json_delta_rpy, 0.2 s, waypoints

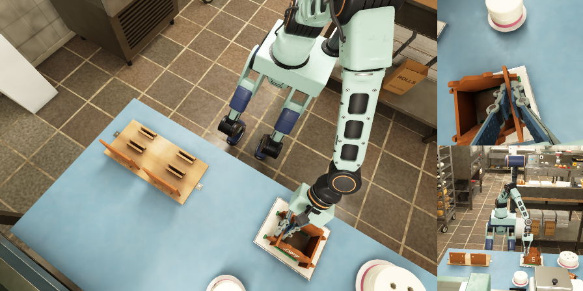R 596 238 90, 48 -5 -88, -8 -100 1, 6. Base. Camera 729 46 819, -36 -14 -92, -48 88 5

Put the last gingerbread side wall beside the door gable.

{"arm": {"position": {"x": -0.5, "y": 0.8, "z": -5.0}, "rotation": {"roll": 0.4, "pitch": 0.2, "yaw": 0.1}, "grip": 0.00}, "base": {"forward": 0.0, "left": 0.3, "turn_left": 0.0}}
